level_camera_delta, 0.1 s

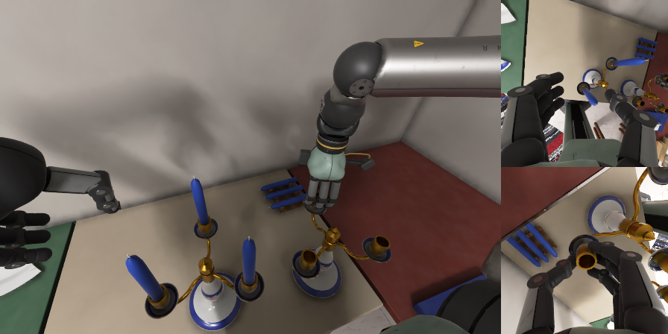R 161 408 357, -3 100 -5, -9 -5 -99, 23, tips 0 -19 145, 23 14 145, 0 22 147, -23 10 144. L -214 219 155, 1 94 34, 89 -17 42, 64, tips 0 42 145, 23 -40 147, 0 -40 147, -23 -40 147. Base. Camera 621, 0 66 75, 100 0 0

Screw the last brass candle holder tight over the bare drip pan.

R503501502499557500485t500511496i500496498m500484495r500501500 L500500500500500500501t500500500i500500500m500500500r500501500 B500500500
